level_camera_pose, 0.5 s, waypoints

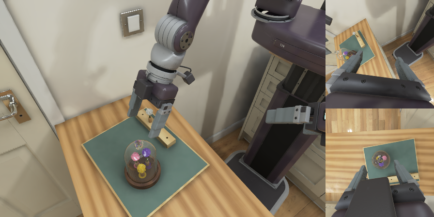R -53 404 349, -34 90 -28, -64 0 76, 80. L 276 351 299, -29 73 62, 93 37 0, 94. Camera 651, -1 71 70, 100 1 0
R487601337466590472436500576080 L569588325471573562593537500094

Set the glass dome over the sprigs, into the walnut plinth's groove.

R487595338465589471436499576080
